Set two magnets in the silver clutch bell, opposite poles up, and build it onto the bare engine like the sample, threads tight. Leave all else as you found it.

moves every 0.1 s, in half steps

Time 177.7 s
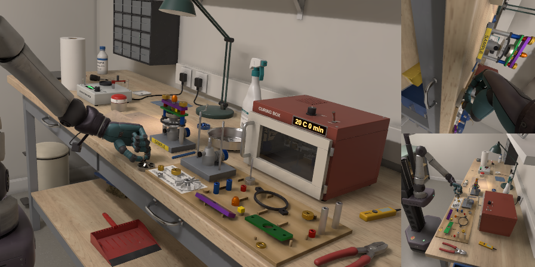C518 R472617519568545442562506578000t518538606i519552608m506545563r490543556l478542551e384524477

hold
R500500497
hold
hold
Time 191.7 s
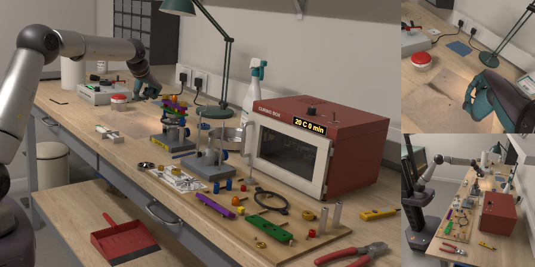C518 R456604616479596516562501578000t517538606i519551608m506545563r490543556l478542551e406543508

R498610496t501507496i501493496
R500580494t501504498i501496498
R500552494
R500536497t501504498i501497498
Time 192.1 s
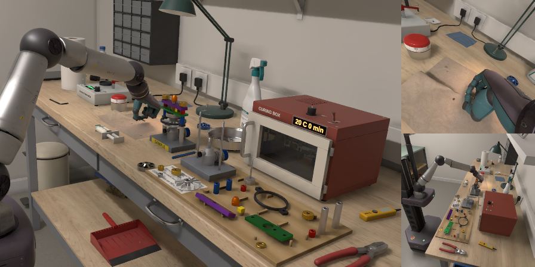C518 R456619616479596517562500578000t518538606i519551608m506545563r490543556l478542551e407545511

R500520497t500501499i500499499
R500510497t500499500i500501500
Rt499497500i499503500
Rt500495500i499505500
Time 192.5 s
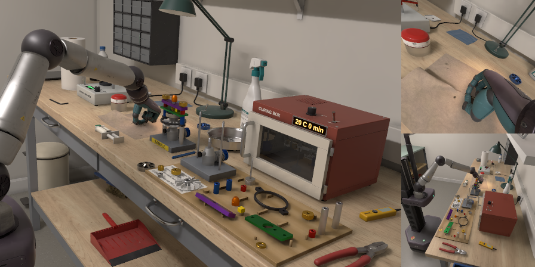C518 R456622616479596517563500578000t518537606i519553608m506545563r490543556l478542551e408546511

Rt500492501i498511500m500499505r500498503l500498504
Rt500495501m500498507r500499503l500499503
Rt500498500m500498507r500498506l501498505
Rm500500506r500499504l501500503
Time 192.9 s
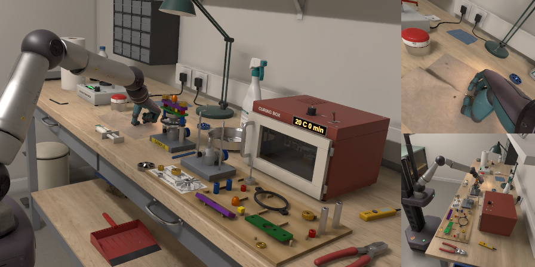C518 R456622615479596517563500578008t517530607i518563608m506543569r490542560l478540555e408546511

Rm500501504l500500503
Rm500500502r500500502l500500502
Rm500501502r500500502
Rr500500502l501500501
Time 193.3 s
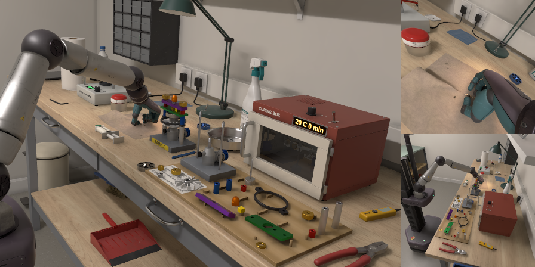C518 R456622615479596517563500578008t517531606i518564608m506543573r490541563l478540558e408546511

Rr500500502l501500501
hold
Rl500499501
Rr500499501
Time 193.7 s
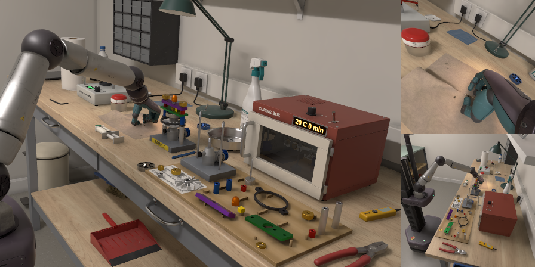C518 R456622615479596517563500578008t517531606i518564608m506544574r490541565l479539559e408546511

hold
R500496497
R500490497
R500482497
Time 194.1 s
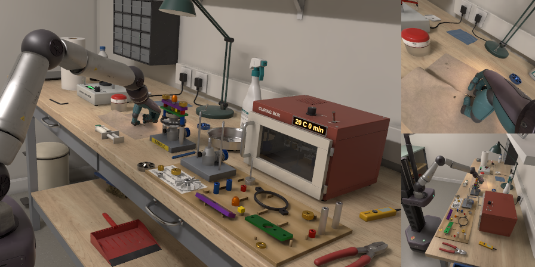C518 R456622615479596517563500578008t517531606i518564608m506544574r490540566l478539559e408546511

R500476497
R500476497
R500482497
hold
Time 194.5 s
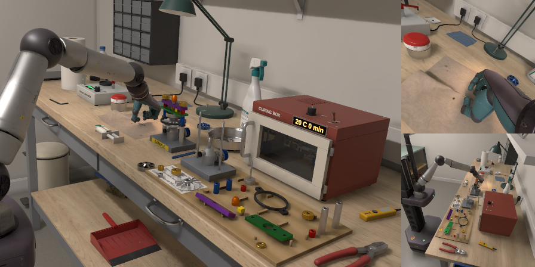C518 R456619615479596517563500578008t517531606i518564608m506544574r490540566l478539559e407545510

hold
hold
hold
R500492497
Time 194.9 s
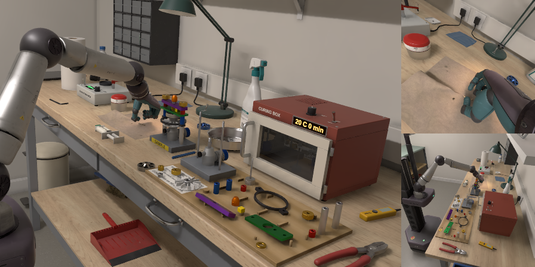C518 R456618615479596517563500578008t517531606i518564608m506544574r490540566l478539559e407545510

R500480497e497486503
R500464497e497468503
R499448499e499452501
R499436499e500444500
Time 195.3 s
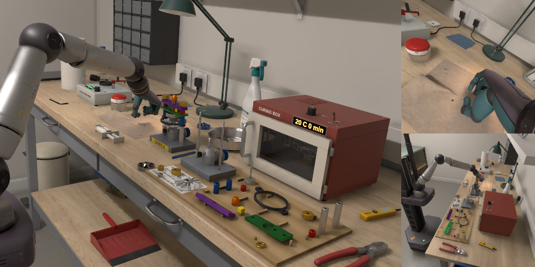C518 R456615615479596517563500578008t517531606i518564608m506544574r490540566l478539559e407541510

R499430499e500442500
R500432497e500442500
R500436497e499444501
R500440497e499444501
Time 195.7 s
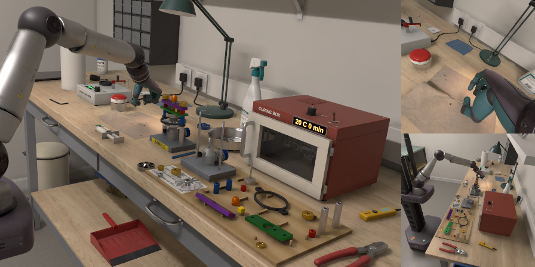C518 R456603615479596517563500578008t517531606i518564608m506544574r490540566l478539559e407531510

R500442497e500444503
R500440497e501442501
R500440497e501442501
R500438497e500442500
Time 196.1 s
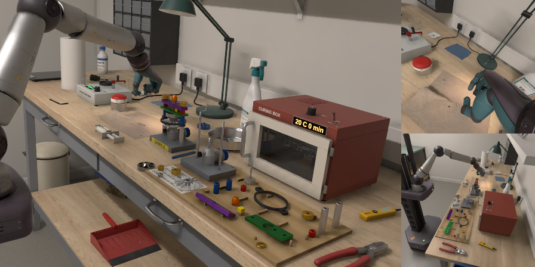C518 R456594616479596517563500578008t517531606i518564608m506544574r490540566l478539559e407522510

R500440497e499444501
R500440497e499444501
R498448496e500446503
R498460496e502452504
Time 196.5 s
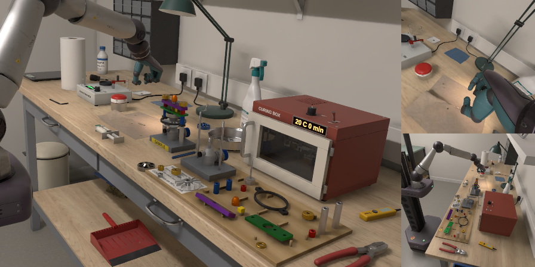C518 R456585616479596517563500578008t517531606i518564608m506544574r490540566l478539559e407513510

Re502470504
R500488497
hold
hold
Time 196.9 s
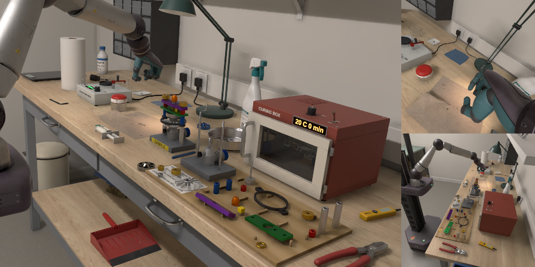C518 R456582615479596517563500578008t517531606i518564608m506544574r490540566l478539559e407509511

hold
R508494480499502499500t499494501i499506500
R516492460497504497500
R532488428496506496500t500495500i500504499
R544484401496508493500
